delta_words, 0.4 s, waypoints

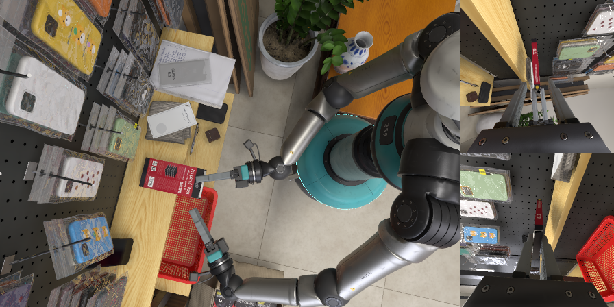R -94 946 40, -99 1 -14, 1 100 0, 15. L -110 944 -56, -47 1 88, -1 -100 0, 44. Camera 1002, -1 99 12, 100 1 0

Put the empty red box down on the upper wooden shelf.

R left 27 down 21 away 36 tipaway 0 close 15 L right 23 up 9 near 44 tipaway 0
